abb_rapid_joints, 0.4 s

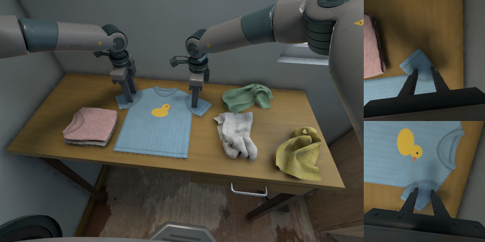R joints 101 2 -126 74 -68 60 -28, 665 19 854, 0 0 -100, 100 1 0, 42. L joints 95 42 -113 88 -86 70 -44, 663 299 854, 0 0 -100, 100 1 0, 44. Torso joints 697. Base. Head 7 53. Camera 129 11 1414, 60 7 -80, 12 -99 0
T_ROB_R: MoveAbsJ [100.7,2.4,-126.1,74.3,-67.6,59.8,-27.9], vmax, fine, tool0;
T_ROB_R: g_MoveTo 41.7;
T_ROB_L: MoveAbsJ [94.8,41.5,-113.3,88.2,-85.7,69.7,-44.2], vmax, fine, tool0;
T_ROB_L: g_MoveTo 43.8;
Set_torso [697.0];
Set_base [0.0,0.0,0.0];
Set_head [7.0,52.7];

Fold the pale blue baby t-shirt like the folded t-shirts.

T_ROB_R: MoveAbsJ [100.4,2.4,-126.1,74.0,-67.6,59.8,-28.2], vmax, fine, tool0;
T_ROB_R: g_MoveTo 35.6;
T_ROB_L: MoveAbsJ [94.6,41.5,-113.3,87.9,-85.6,69.6,-44.5], vmax, fine, tool0;
T_ROB_L: g_MoveTo 33.8;
Set_base [0.1,0.1,0.0];
Set_head [6.9,52.6];
